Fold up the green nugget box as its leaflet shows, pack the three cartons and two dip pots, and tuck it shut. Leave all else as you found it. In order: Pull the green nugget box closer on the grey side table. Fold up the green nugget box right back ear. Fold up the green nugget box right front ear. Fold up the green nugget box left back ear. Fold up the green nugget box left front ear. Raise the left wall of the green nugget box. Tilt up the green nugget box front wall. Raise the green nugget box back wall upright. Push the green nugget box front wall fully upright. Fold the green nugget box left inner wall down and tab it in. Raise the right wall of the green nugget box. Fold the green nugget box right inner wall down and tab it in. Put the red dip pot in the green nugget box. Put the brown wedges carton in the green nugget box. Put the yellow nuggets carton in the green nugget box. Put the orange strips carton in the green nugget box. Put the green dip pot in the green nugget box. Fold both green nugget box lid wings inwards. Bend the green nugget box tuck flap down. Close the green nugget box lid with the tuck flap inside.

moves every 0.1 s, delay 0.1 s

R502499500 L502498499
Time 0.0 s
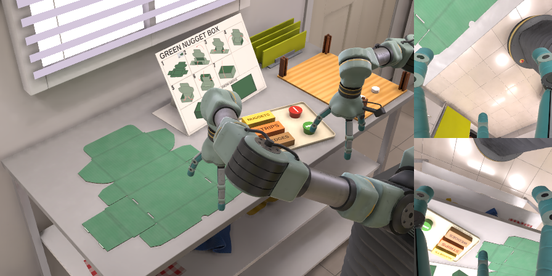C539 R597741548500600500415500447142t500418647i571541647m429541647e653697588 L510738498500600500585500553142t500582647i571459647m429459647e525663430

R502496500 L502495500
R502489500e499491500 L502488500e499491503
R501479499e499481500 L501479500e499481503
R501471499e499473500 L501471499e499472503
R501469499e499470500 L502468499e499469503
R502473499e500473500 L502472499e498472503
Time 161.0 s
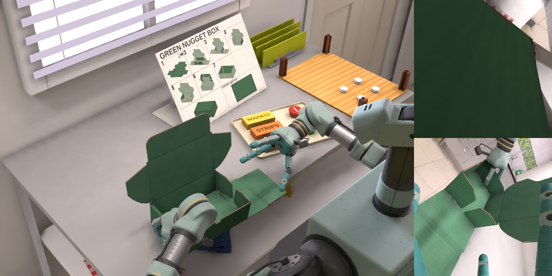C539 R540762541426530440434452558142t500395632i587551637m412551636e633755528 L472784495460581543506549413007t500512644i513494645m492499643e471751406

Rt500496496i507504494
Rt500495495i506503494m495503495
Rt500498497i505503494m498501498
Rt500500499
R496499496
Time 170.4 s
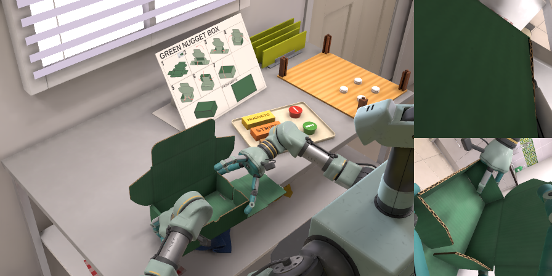C539 R514766524424530443436452560142t500405639i575543643m415550636e616763520 L472785495464584542504546411004t500510643i512494644m494501642e470750406

L500515500
Lm528512474
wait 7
L500514500504500504500t500480488i470517477m523509481
L500512500503500503500t500486492i476513484m517506488
L499510500501501500500t500489494i480511488m514504491
L499508499500502498500t500491496i483509491m511502494
L499506499500503496500t500493497i485508492m509501495
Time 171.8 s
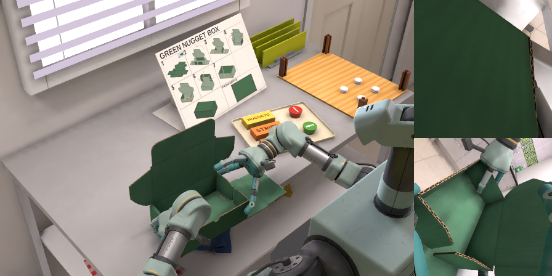C539 R514766524424530443436453561142t500405639i575543643m415550636e616763520 L472785495467585541505544411004t500510643i512493645m494500642e470749406

L499505499501504494500t500494497i487508493m508501496
L499504499503505493500t500495498i488507494m507500497
L499504498506506492500t500496499i489507495m506500498
L499504498507506492500t500497499m505500498
L499505498506506493500i490506495
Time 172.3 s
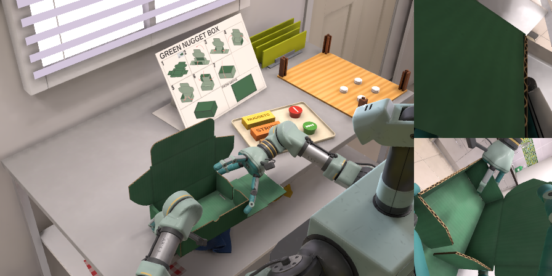C539 R514766524424530443436453561142t500405639i575543643m415550636e617763520 L472785495477586545504547412005t500510644i513492645m493499642e468748402

L499505499m505499498
L499505499503503497500
L500504499t500498499m504499499
hold
hold
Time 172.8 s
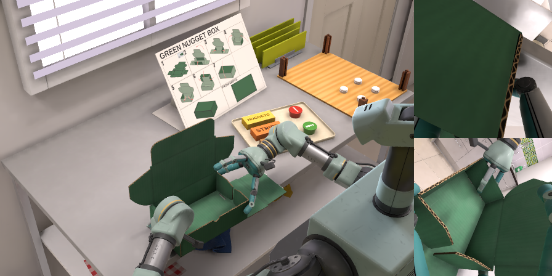C539 R514766524424530443436453561142t500405639i575543643m415550636e617763520 L472785495483585549502550414006t500509643i513491646m493499642e467748399

Rt500502501m502498501
Rt500501501m501499501
Rt500499499m499500499
R499499499t500499499i502501499m498501499
hold
hold
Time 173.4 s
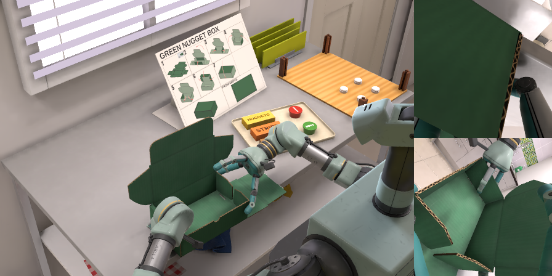C539 R514766524424530443436453561142t500403637i576544643m412552634e617764520 L472785495483585550502551414006t500509643i513491646m493499642e467748398

Rm501499501
hold
Rm502498501 Lt500499500
hold
Rm502498502
Rt500502502
Rm502498502
hold
Rt500503502
Rm502497502
hold
Rt500504502m503497502
hold
Rm503496502
Rt500503501
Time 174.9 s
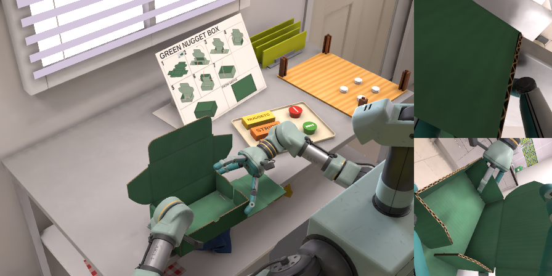C539 R514766524424530443436453561142t500403638i577544643m414551634e617763520 L472785495483585550502551414006t500510644i513491646m493499642e467748398

Rt500505502m502497502
Rt500510505i491495505m508494506
Rt500516507i481489507m517490509
Rt500519508i475486508m523486512
R499499499t500515506
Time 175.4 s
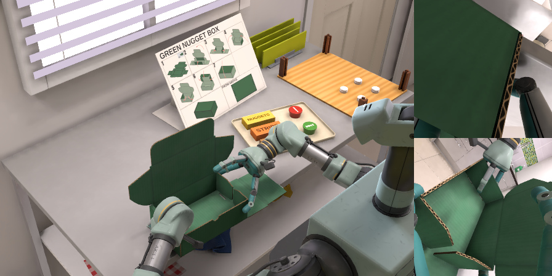C539 R514766524424530443436453561142t500412642i557533650m422548639e617763520 L472785495483585550502551414006t500510644i513491646m493499642e467748398

Rt500513506i489494503
Rt500509504i501501500m509491506
Rt500505503i509505499m504492505
Rt500503502i513507497m502493503 Lt501500500i489508494
Rt500502501i512507496m501494502
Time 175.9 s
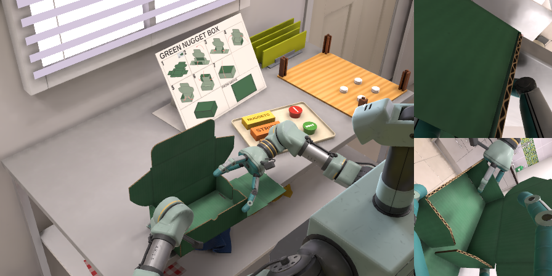C539 R514766525424530443436453560142t500410642i559534650m420549638e617763521 L472785495483585550502551414006t500510644i513491646m493499642e467748398

Rt500502501i510506496m500496501
Rt500502501i508505497m499497501 Lt500497499i485511491m508501497
Rt500502501i506503498 Lt500487493i474517480m519508487
Rt500502501i504502498m500498501 Lt500477485i464522466m529513474
Li464522465m529513473
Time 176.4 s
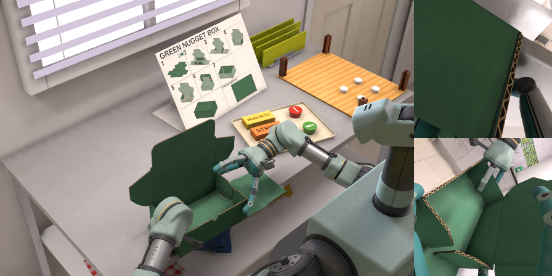C539 R514766524424530443436452560142t500409641i571541646m417549637e617763521 L472786495483585550502551414004t500509643i512492645m494500642e467748398

Rt500501501m501499501 Lt500478485i463523465m529513473
Ri500500501m500499500 Lt500477483i464523466
Rt500499500m499500500
Rt500498498i501500500m498501498
Rt500498498i501501499m498501498
Rt500497497i503502498m497502497
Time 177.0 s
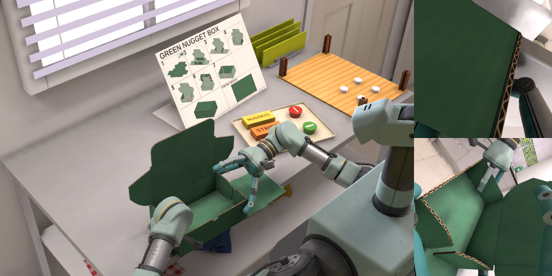C539 R514766524424530443436452560142t500406639i572542646m415550636e616763520 L472786495483585549502550414003t500508643i512492645m494500642e467748398

Rt500495496i508505494m494503496
Rt500497498i510506492
Rt500497498i510506492m495503497
Rt500498498i508505493m497501498
Rt500496496i508504494m497501498
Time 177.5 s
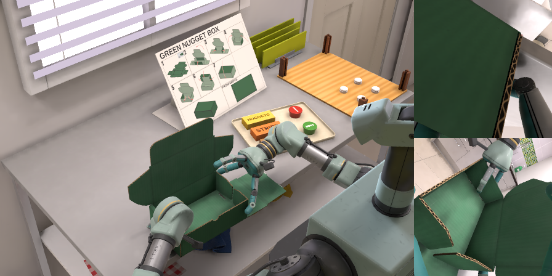C539 R514766524423530443436452561142t500401635i584549637m408554631e616764520 L472786495483585549502550414003t500508643i512492645m494500642e467748398

Rt500495496i506504495m499500499
Ri504502497m502499501
Rt500498499m503498502
Rt500496497i506503496m498501499
hold
Rt500497497m497502498
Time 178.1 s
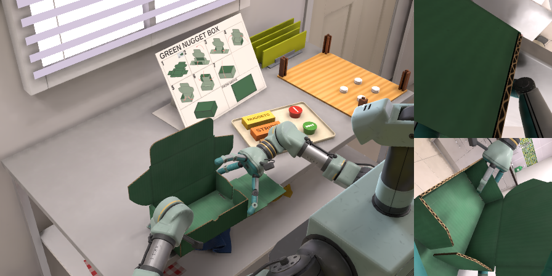C539 R514766524423530443436452561142t500394630i592553631m407554631e616764520 L472786495483585549502550414003t500508643i512492645m494500642e467748398

L501503500
R502498500t500498498i503502497m499501498
R507496504i503502498
R513493509
R522489515m498501498
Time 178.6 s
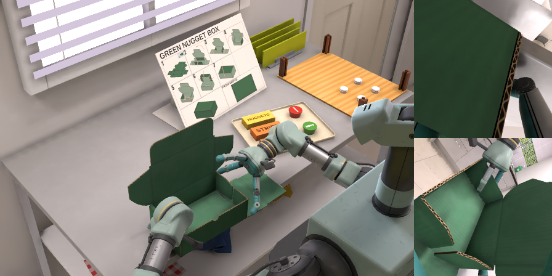C539 R516765526423530443436452561142t500391627i596555628m407554631e618763521 L472786495483585549502550414003t500508643i512492645m494500642e467748399

R530485520t500504504i495497504m504498503e519490511
R539483524t500505504m505497503e526488512
R545482525t500505504e531487512
R549481524t500506505i497498501m505497503
R548479521501500499500i497498502m505497504
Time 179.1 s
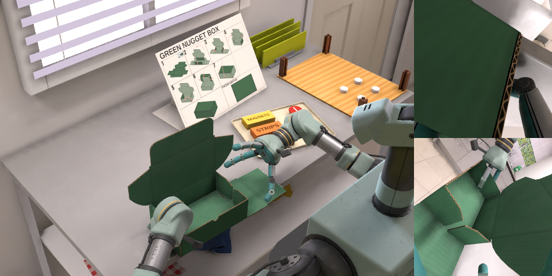C539 R531759535423530443437452561142t500398633i590552633m413550635e629759525 L472786495483585549502550414003t500508643i512492645m494500642e467748399

R537474513504500496500t500505504i496498502m505497504
R523467503506501492500t500505504i496498503m504498504
R507463492509502488500t500505504i496498503m504498503
R493462484512503485500t500505503i496498503m504498503
R480471477513503483500t500505503i495497504m505497503
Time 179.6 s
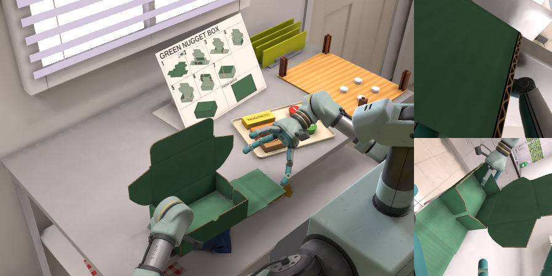C539 R538748535426542448432455558142t500405638i585549636m419547639e638748532 L472786495483585549502550414003t500508643i512492645m494500642e467748399

R470481473514503483500t500505503i495497504m504498503e468474521
R462491471514504482500i496497504m503498503e456478517
R458497470514504483500t500503502i496498503
R456500470513504483500t500502502i495497504m503498503
R456503470513503484500t500502502i495497503m505497503
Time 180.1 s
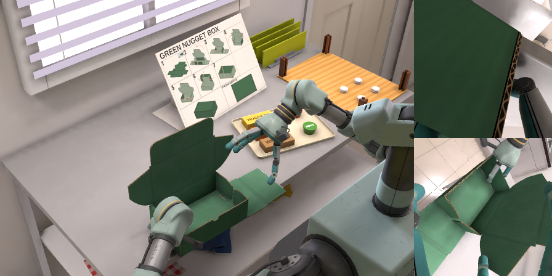C539 R525745525437568461425461554142t500410642i578545642m423544643e623739539 L472786495483585549502550414003t500508643i512492645m494500642e467748399

R455506471511503486500t500503502i495497503m506497503
R455509472510503488500t500504502i495497503m506496502e439487497
R455512474508502490500t500504502
R456513474508502491500t500503502i497498502m504497501
R459513476507502492500t500503502i497498501m505497500
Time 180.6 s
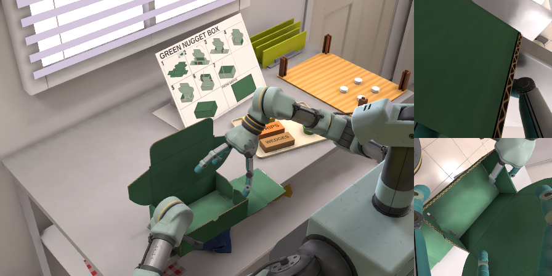C539 R505750514450582473420468551142t500416645i572541646m432539646e599733539 L472786495483585549502550414003t500508643i512492645m494500642e467748399

R465511479506502493500t500504501i497498501m505497500
R475507485504501495500t500505501i494497501m505498500
R486504491t500505500m505498500
Rt500505500i496498500m505497500
Rt500504500i497498500m504497500
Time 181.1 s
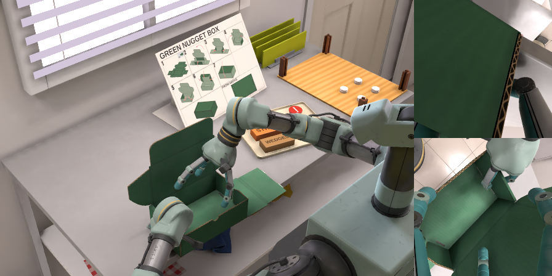C539 R497753510455586478419471551133t500423647i565538647m439535647e587730536 L472786495483585549502550414003t500508643i512492645m494500642e467748399

Rt500504500i497498500m504497500
Rt500504500i496498500m505497500
Rt500504500
Rt500504500i497498499m505497500
Rt500504500i497498500m505497500
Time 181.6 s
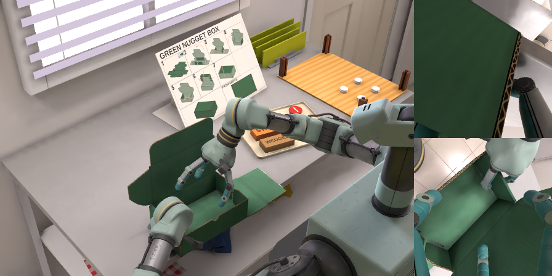C539 R497753509454586478419471551118t500430647i560534647m446531646e587730536 L472786495483585549502550414003t500508643i512492645m494500642e467748399

Rt500504500i496498500m505497500
Rt500504500i496498500m505497500
R502499501t500504500i496498500m505497500
Rt500504500i496498500m505497500
Rt500504500i496498500m505497500
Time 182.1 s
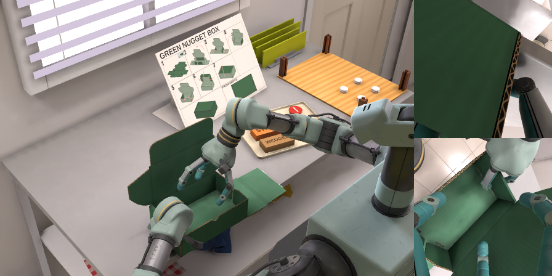C539 R497753510454586478419471551105t500436647i555532647m453527646e587730536 L472786495483585549502550414003t500508643i512492645m494500642e467748399

Rt500504500i496498500m505497500
Rt500505500i496497500m505497500
Rt500505500i496497500m505498500
Rt500505500i496497500m504498500
Rt500504500i496498500m504498500
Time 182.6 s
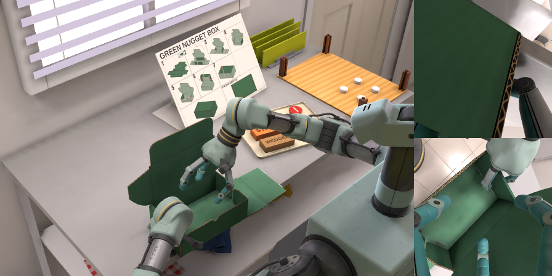C539 R498753510454586478419471551090t500444647i548528647m460523646e587730536 L472786495483585549502550414003t500508643i512492645m494500642e467748399

Rt500504500i496498500m504497500
Rt500504500i496498500m504497500
Rt500504500i496498500m504497500
Rt500505500i496498500m504498500
Rt500505500i496498500m504498500
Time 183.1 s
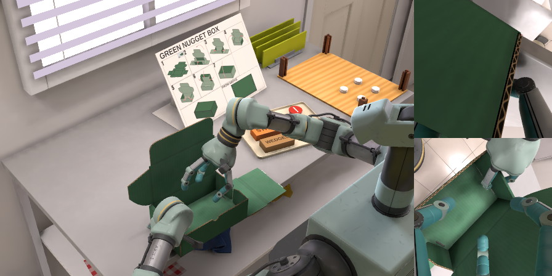C539 R498753510454586478419471551078t500449647i543525647m465520646e587730536 L472786495483585549502550414003t500508643i512492645m494500642e467748399

Rt500505500i496497500m504498500
Rt500505500i496497500m504498500
Rt500505500i496497500m504498500
Rt500505500i496498500m504498500
Rt500505500i495498500m504498500
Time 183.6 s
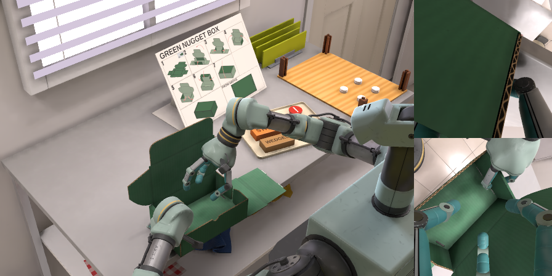C539 R497753510454586478419471551064t500457647i538521647m471517646e587730536 L472786495483585549502550414003t500508643i512492645m494500642e467748399

Rt500505500i495498500m504498500
Rt500505500i496498500m504498500
Rt500505500i496497500m504498500
Rt500505500i496497500m504498500
Rt500505500i495497500m504497500
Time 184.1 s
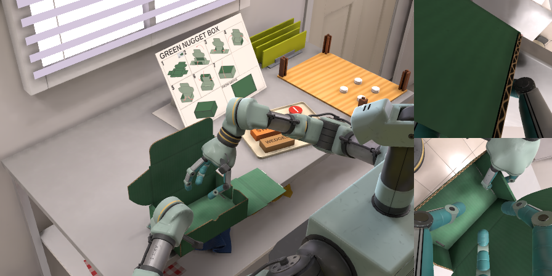C539 R497753510454586478419471551050t500465647i532518647m477514646e587730536 L472786495483585549502550414003t500508643i512492645m494500642e467748399

Rt500505500i495498500m504497500
Rt500505500i495498500m504497500
Rt500505500i495497500m504498500
Rt500505500i496497500m504498500
Rt500505500i496497500m504498500
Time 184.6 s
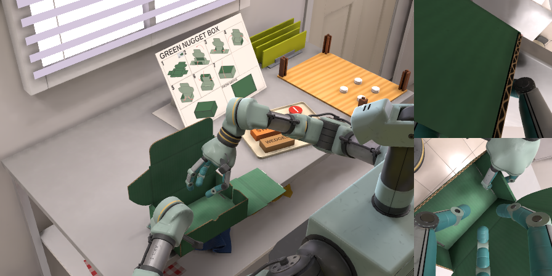C539 R497753510454586478419471551034t500473647i524514647m483510647e587730536 L472786495483585549502550414003t500508643i512492645m494500642e467748399

Rt500505500i495497500m504498500
Rt500505500m504498500
Rt500505500i495497500m504498500
Rt500505500i495497500m504497500
Rt500505500i495497500m504497500
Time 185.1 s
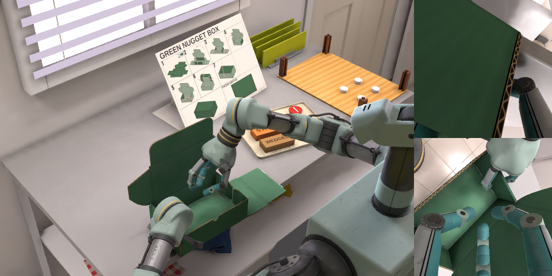C539 R497753510454586478419471551021t500480647i518510647m488507647e587730536 L472786495483585549502550414003t500508643i512492645m494500642e467748399

Rt500505500i495497500m505497500
Rt500505500i495497500m505498500
Rt500505500i495497500m505497500
Rt500505500i495497500m505497500
Rt500505500i495497500
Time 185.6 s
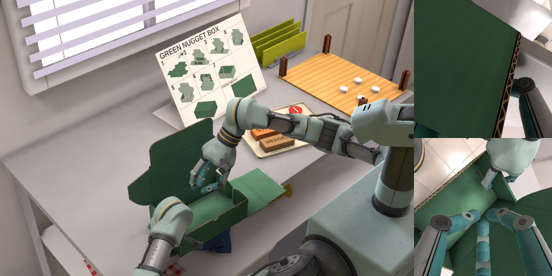C539 R497753510454586478419471551005t500488647i511506647m494503647e587730536 L472786495483585549502550414003t500508643i512492645m494500642e467748399

Rt500505500i495497500
R499500499t500506499i495497499
R494501497t500503499i497499498m502499498
R486504494t500505497i494497496m506496496
R476508490t500504498i494497497e476506484
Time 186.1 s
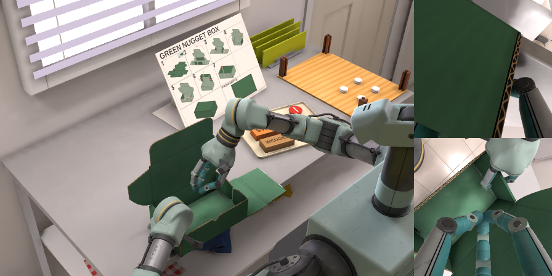C539 R495754509455586478419471551000t500492647i508504647m495503647e586730535 L472786495483585549502550414003t500508643i512492645m494500642e467748399

R468511487t500504498e470508479
R463513485e466508475
R462514485e465506474
R462515485e466506473
R465515486
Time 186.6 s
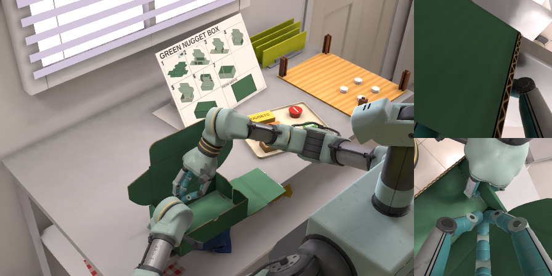C539 R482759504455586477419471551000t500492647i507504647m495503647e574733526 L472786495483585549502550414003t500508643i512492645m494500642e467748399

R471514488
R479510491
R489507495
R496506498m506497497
R500509499i495497497
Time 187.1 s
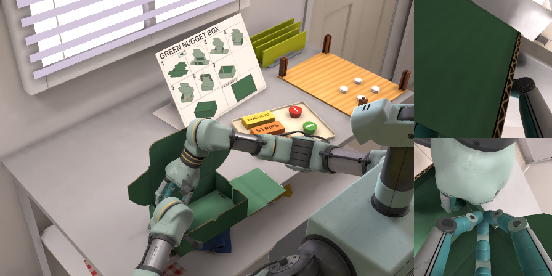C539 R473763501455586478419471551000t500492647i507504647m495503647e567734520 L472786495483585549502550414003t500508643i512492645m494500642e467748399

R501511500
R501513500
R502512501t500503498
R502512501
R502510501
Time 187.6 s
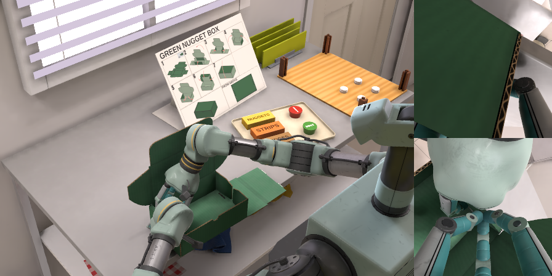C539 R473768501454586477419470551000t500492647i508504647m495503647e568737519 L472786495483585549502551414003t500508643i512492645m494500642e467748399

R502511501m507496496
R502511501i495497498m507496497
R502511501m506496497
hold
hold
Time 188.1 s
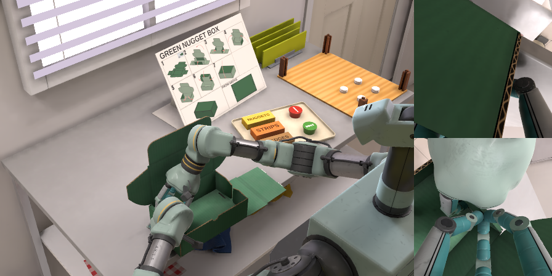C539 R473768501453585477420469551000t500492646i509505647m496503647e568737519 L472786495483585550502551414003t500508643i512491645m494500642e467748399

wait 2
R502511501i493497498
Rm505497497
R503511502
R504511503t500502498
R505512503
R505512503
R505512503
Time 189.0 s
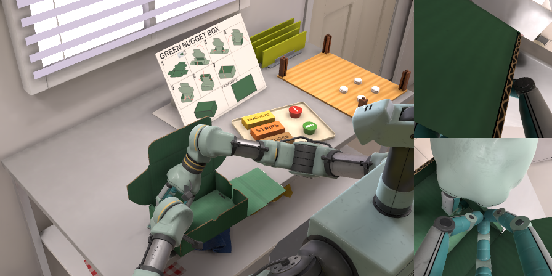C539 R474768501453585477420469551002t500491646i511506648m497503647e569738520 L472786495483585549502551414003t500508643i512491645m494500642e467748399

R505512504
hold
Ri490495496
hold
hold
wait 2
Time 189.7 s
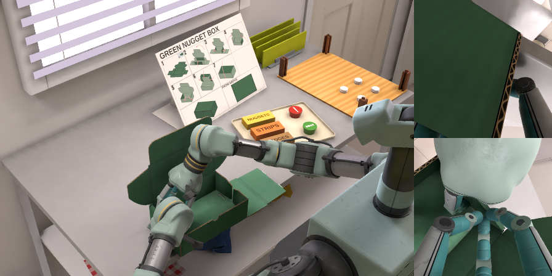C539 R475768502452585477420469551003t500491646i513507648m497503647e570738520 L472786495483585549502550414003t500508643i512491645m494500642e467748399

hold
R502510502
R501508501
R500503500t500502499
R500497500
R505488502501500499500m504498497
R512479507499500501500
R528473515496499506500
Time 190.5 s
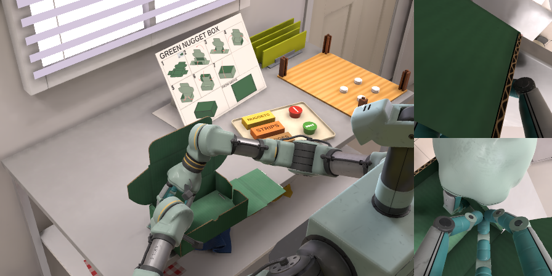C539 R476765503453585477420470551000t500491646i508504647m496503647e570736521 L472786495483585549502550414003t500508643i512491645m494500642e467748399

R543473522492498510500m503499498
R556479529489497513500i494497497e564522527
R563485533488497515500
R565490536487496516500
R566493537487496516500
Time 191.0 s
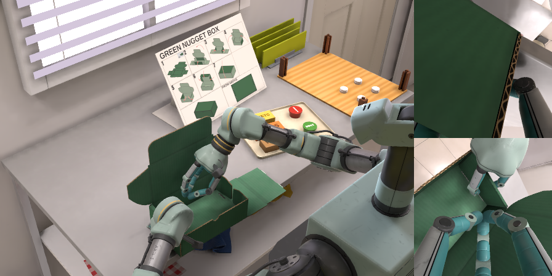C539 R497758514440571464424463553000t500491646i507504647m495503647e593743531 L472786495483585549502550414003t500508643i512491645m494500642e467748398

R565495538487496517500e575524505
R565496538487497517500e571522499
R563500539487497517500e566520494
R562504540487497517500i495498498e559516491
R560511541487496516500e550514489
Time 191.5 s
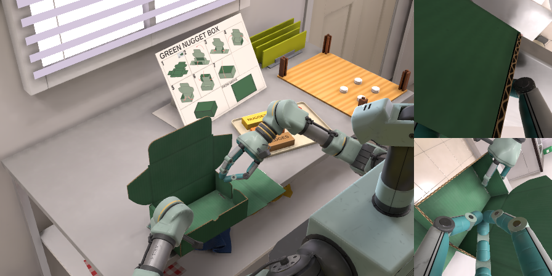C539 R522757528428548450431456557000t500491646i508504647m495503647e622752531 L472786495483585549502550414003t500508643i512491645m494500642e467748398

R557516541488496516500i495497497e540512488
R548517535490497514500
R536514527492498511500t500503499m503499498
R522508516495499507500
hold
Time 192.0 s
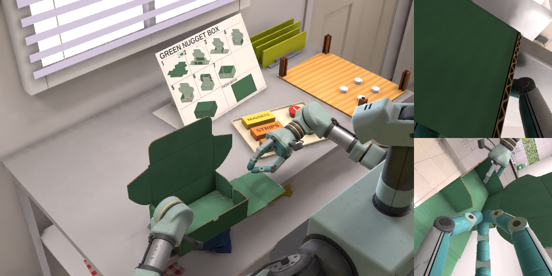C539 R537762540424531443436453560000t500491646i507503647m494504647e634755527 L472786495483585549502550414003t500508643i512492645m494500642e467748398

Ri496498498
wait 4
R499499499t500503499
hold
hold
Rt500494502i504503501m495503502
Rt500456507i537522506m460523508
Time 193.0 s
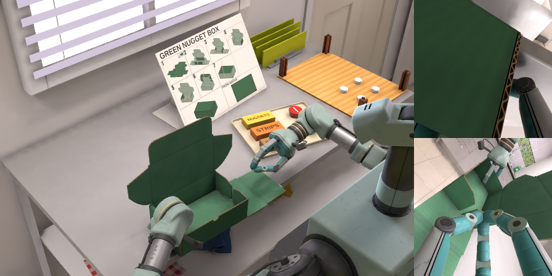C539 R538762540424529443436452560001t500491646i508504647m494504647e634755527 L472786495483585549502550414003t500508643i512491645m494500642e467748399

Rt500415493i571541495m426543496
Rt500412479i574543486m425543484
R500499499m448530477
Rt500476483i525515484m477513483
Rt500492493i514508488m489506491
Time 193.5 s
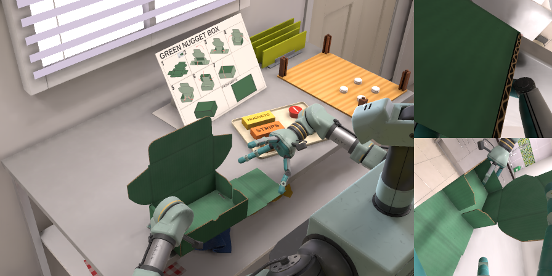C539 R538762540424529443436452560142t500398634i589551636m411552636e634755527 L472786495483585549502550414003t500508643i512491645m494500642e467748399

Rm491505491
Rm494503494 Lt500479483m528512474
hold
Ri501501499m496502496 Lt500478484
R496499496
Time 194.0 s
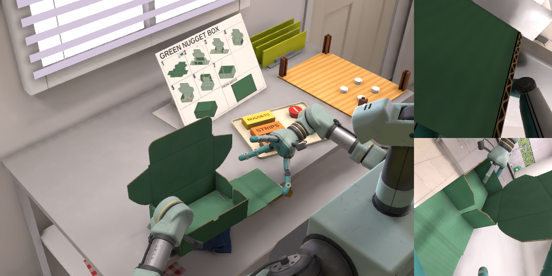C539 R538762540424529443436452560142t500390627i596555629m405555630e634755527 L472786495483585549502550414003t500508642i512492645m494500641e467748399

R490500492 Lm529512474
R479502486m499500499 Lt500477484m529513474
R467504479
R458505474m501499501
R454506470m501499501
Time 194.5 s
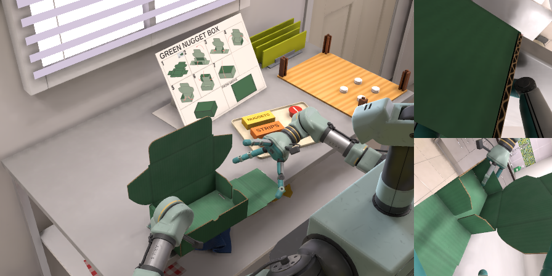C539 R529763535424529442436452560142t500390627i596555629m403556628e628758526 L472786495483585549502550414003t500508642i512492645m494500641e467748399

R457505472m501500500
R464505474
R473503480e476509490
R481502485
R488501490
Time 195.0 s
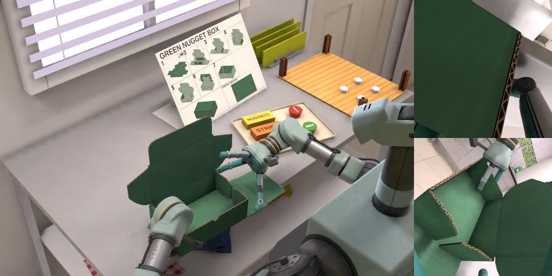C539 R515766525424529442436452560142t500390627i596555629m405555628e618762522 L472786495483585549502550414003t500508642i512492645m494500641e467748399

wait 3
R500499499
hold
hold
Rt500509507i491495506m508495506
Rt500513510i488493508m512493509
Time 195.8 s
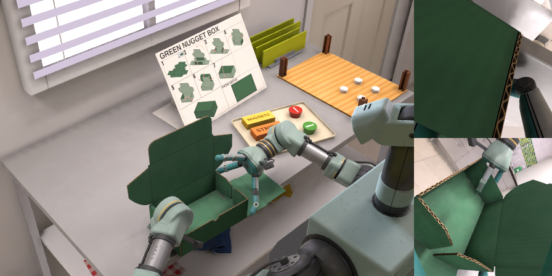C539 R513766525424529443436452560142t500392629i594554631m406555630e617763521 L472786495483585549502550414003t500508642i512492645m494500641e467748399

Rm511493508
Rt500506505i493496505m504498503
Rt500504503m497501498
Rt500502501i495497503m502498502
Rt500507503i489494505m510494506
